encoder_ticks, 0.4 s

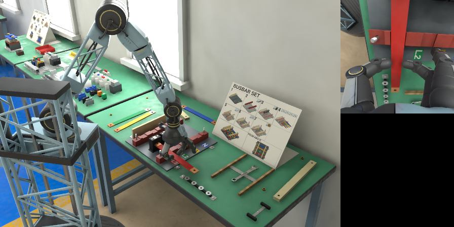R joints 77 29 4 128 0 21 -38, 212 -481 48, 4 -1 -100, 82 -58 4, 22, tips 0 -25 159, 30 95 176, 0 21 161, -30 95 176. Torso joints 480. Base. Camera -1123 -823 1066, 84 23 -49, 24 -97 -4
2927,2383,2096,3507,2047,2290,1612,22,0,-25,159,30,95,176,0,21,161,-30,95,176,480,0,0,2048

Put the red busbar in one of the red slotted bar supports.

2957,2399,2097,3476,2043,2306,1586,29,0,-28,158,30,120,161,0,25,160,-30,117,162,480,0,0,2048
